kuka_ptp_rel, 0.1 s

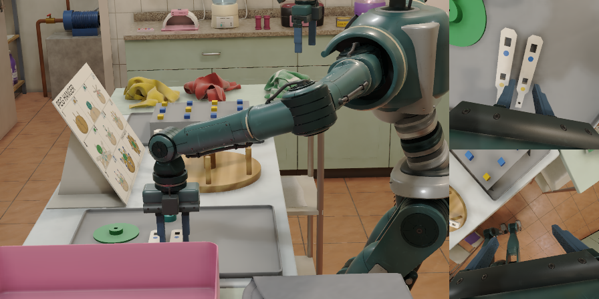R joints -13 127 23 116 -54 80 -145, 364 -313 275, 0 0 -100, 0 -100 0, 110. L joints 77 92 -96 93 -91 72 116, 341 553 30, -1 0 -100, -91 -42 1, 36. Torso joints 383. Base. Camera -362 1761 697, 41 -85 -32, -90 -43 -3

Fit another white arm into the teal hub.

L: PTP_REL {A1 -0.39, A2 -0.06, A3 -0.28, A4 -0.01, A5 -0.04, A6 -0.67, A7 0.06}
